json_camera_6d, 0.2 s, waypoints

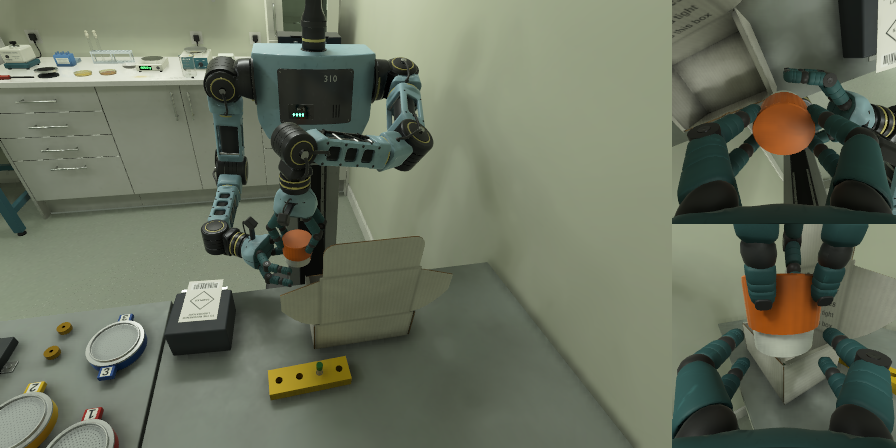R -90 88 785, 93 25 -27, -37 55 -75, 82, tips 19 -49 131, 19 49 131, -19 48 131, -19 -49 131. L -85 35 742, -4 80 60, -98 -15 13, 45, tips 19 30 130, 19 -31 131, -19 -32 131, -19 32 131. Base. Camera 1469, 4 -80 -60
{"right": {"position": [-0.090, 0.088, 0.785], "rotation": [0.040, -0.797, -0.603, -0.369, 0.549, -0.750], "gripper": 0.082, "thumb": [0.019, -0.049, 0.131], "index": [0.019, 0.049, 0.131], "middle": [-0.019, 0.048, 0.131], "ring": [-0.019, -0.049, 0.131]}, "left": {"position": [-0.085, 0.035, 0.742], "rotation": [-0.191, 0.586, -0.788, -0.981, -0.149, 0.127], "gripper": 0.045, "thumb": [0.019, 0.030, 0.130], "index": [0.019, -0.031, 0.131], "middle": [-0.019, -0.032, 0.131], "ring": [-0.019, 0.032, 0.131]}, "base": [0.000, 0.000, 0.000]}

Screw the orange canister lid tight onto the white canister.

{"right": {"position": [-0.090, 0.089, 0.785], "rotation": [0.040, -0.796, -0.604, -0.370, 0.550, -0.749], "gripper": 0.080, "thumb": [0.019, -0.046, 0.131], "index": [0.019, 0.047, 0.131], "middle": [-0.019, 0.047, 0.131], "ring": [-0.019, -0.047, 0.131]}, "left": {"position": [-0.085, 0.035, 0.742], "rotation": [-0.200, 0.584, -0.787, -0.979, -0.155, 0.134], "gripper": 0.031, "thumb": [0.019, 0.000, 0.119], "index": [0.022, 0.015, 0.106], "middle": [-0.015, 0.015, 0.107], "ring": [-0.015, -0.014, 0.108]}, "base": [0.000, 0.000, 0.000]}
